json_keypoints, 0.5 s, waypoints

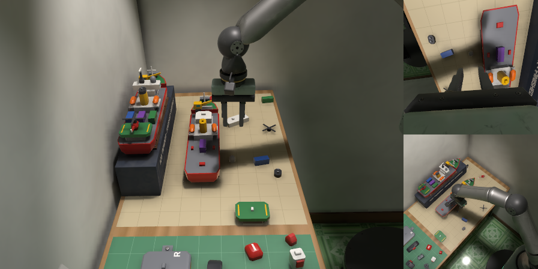R 629 8 131, 1 -1 -100, 100 -5 1, 33. Camera 660 850 649, 6 -83 -55, -100 -3 -6
{"arm": {"points": [628.3, 8.6, 251.0, 603.0, 9.2, 130.8, 655.7, 6.5, 131.3]}}

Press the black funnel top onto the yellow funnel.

{"arm": {"points": [531.2, 70.7, 221.0, 505.1, 73.3, 101.0, 557.6, 67.4, 101.1]}}
